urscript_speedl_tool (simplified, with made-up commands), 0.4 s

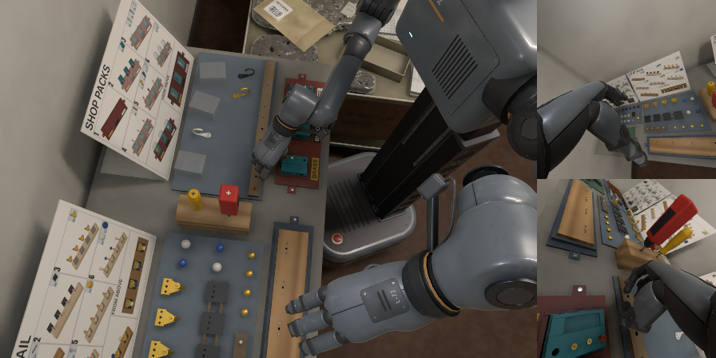R 62 1052 438, -3 100 -2, -66 -3 -75, 6, tips 17 31 108, 25 62 109, 6 44 74, -13 40 66. L 120 540 44, 0 100 0, 94 0 34, 96, tips 17 13 122, 29 -106 123, 6 -107 125, -18 -107 121. Base. Camera 1097, 5 93 36, 100 -6 0

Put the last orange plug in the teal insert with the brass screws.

right: speedl(in_tool([-0.005, 0.142, 0.011, 0.05, 0.02, 0.00]), a=5)
right: rq_move(240)
right: set_thumb([0.000, 0.000, 0.000])
right: set_index([0.000, 0.000, 0.000])
right: set_middle([0.000, 0.000, 0.000])
right: set_ring([0.000, 0.000, 0.000])
left: speedl(in_tool([0.000, 0.000, 0.000, 0.00, 0.00, 0.00]), a=5)
left: rq_move(0)
left: set_thumb([0.000, 0.000, 0.000])
left: set_index([0.000, 0.000, 0.000])
left: set_middle([0.000, 0.000, 0.000])
left: set_ring([0.000, 0.000, 0.000])
set_base([0.000, 0.000, 0.000])
